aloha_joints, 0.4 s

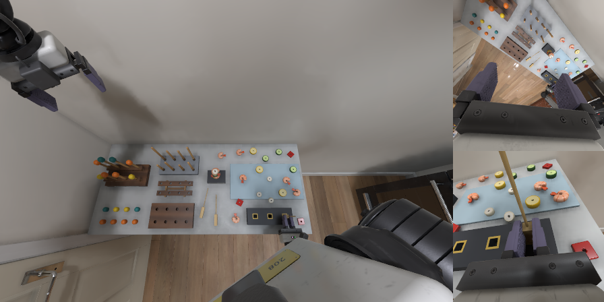R joints -33 29 -58 82 -89 -90 -41, 47 -275 63, 84 -48 -26, -50 -87 0, 15. L joints 107 26 -92 79 -76 98 -127, 593 134 637, 0 0 -100, 0 -100 0, 94. Torso joints 742. Base. Head -30 69. Camera 208 -28 925, 31 -18 -93, -50 -86 0
[1.860, 0.459, -1.611, 1.374, -1.333, 1.707, -2.215, 1.00, -0.580, 0.499, -1.006, 1.430, -1.552, -1.574, -0.715, 0.16, 0.742, 0.000, 0.000, 0.000, -0.526, 1.200]

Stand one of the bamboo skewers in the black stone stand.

[1.860, 0.459, -1.611, 1.374, -1.333, 1.707, -2.215, 1.00, -0.570, 0.486, -1.006, 1.397, -1.551, -1.568, -0.697, 0.00, 0.742, 0.000, 0.000, 0.000, -0.525, 1.199]
